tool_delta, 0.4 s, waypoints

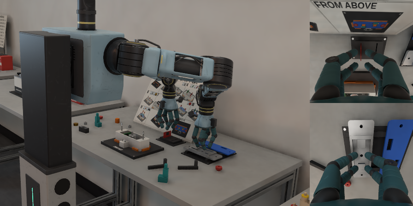R 221 548 1490, 0 100 0, 74 0 67, 14, tips 19 -15 131, 19 15 131, -19 15 131, -19 -15 131. L 78 531 1682, 0 100 0, 68 0 -74, 15, tips 18 16 131, 19 -16 131, -19 -15 131, -19 16 131. Base. Camera 1422, 1 25 97, 100 -4 0

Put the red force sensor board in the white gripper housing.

R501500500500500500501i500501500m500500500r500500500 L501498513500500500501t500501500i500500500m500500500r500501500 B500500500
